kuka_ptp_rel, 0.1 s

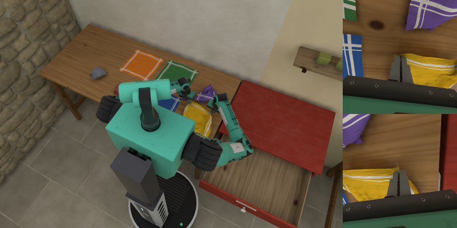R joints 37 21 -55 77 49 -76 39, 610 -103 855, 5 21 -98, 2 -98 -21, 2. L joints 35 16 -49 74 43 -79 38, 615 76 855, 5 -22 -97, 0 -98 22, 2. Torso joints 832. Base. Camera -332 -339 2385, 44 27 -85, 47 -88 -4

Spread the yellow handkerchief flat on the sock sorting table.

R: PTP_REL {A1 0.80, A2 -1.08, A3 -0.41, A4 -2.36, A5 -0.48, A6 -0.21, A7 -0.41}
R: GRIP(0.0)
L: PTP_REL {A1 1.00, A2 -1.18, A3 -0.45, A4 -2.80, A5 -0.37, A6 -0.14, A7 -0.48}
L: GRIP(1.3)
